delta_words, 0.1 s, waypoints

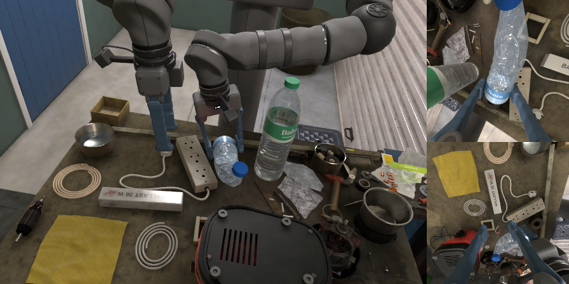R -57 426 511, 12 99 0, 4 -1 100, 50. L 75 543 609, 23 97 -1, -96 23 -15, 56. Camera 648, 6 65 76, 100 -9 0

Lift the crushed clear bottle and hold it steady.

R right 4 down 4 near 2 cw 1 L left 45 down 15 away 10 tipnear 6 cw 15 tipright 9 close 7
